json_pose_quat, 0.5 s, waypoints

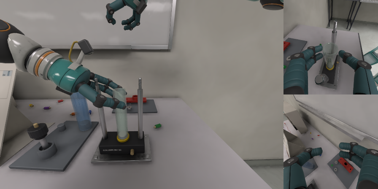R 587 -290 1174, 84 15 -52, 17 -99 0, 38, tips 0 -28 129, 12 27 130, -12 27 130. L 396 -171 954, -40 -74 -55, -87 49 -2, 41, tips 0 29 146, 12 -28 146, -12 -28 147. Base. Head -41 21. Camera 178 -61 1058, 71 -61 -36, -65 -76 0
{"right": {"position": [0.587, -0.290, 1.174], "rotation": [0.042, -0.870, -0.074, -0.486], "gripper": 0.038, "thumb": [0.000, -0.028, 0.129], "index": [0.012, 0.027, 0.130], "middle": [-0.012, 0.027, 0.130]}, "left": {"position": [0.396, -0.171, 0.954], "rotation": [0.404, 0.441, -0.762, 0.249], "gripper": 0.041, "thumb": [0.000, 0.029, 0.146], "index": [0.012, -0.028, 0.146], "middle": [-0.012, -0.028, 0.147]}, "base": [0.000, 0.000, 0.000], "head": [-0.710, 0.366]}

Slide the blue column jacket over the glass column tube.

{"right": {"index": [0.012, 0.026, 0.130]}, "left": {"position": [0.396, -0.171, 0.998], "gripper": 0.062, "thumb": [0.000, 0.041, 0.146], "index": [0.012, -0.039, 0.146], "middle": [-0.012, -0.039, 0.146]}, "head": [-0.708, 0.366]}
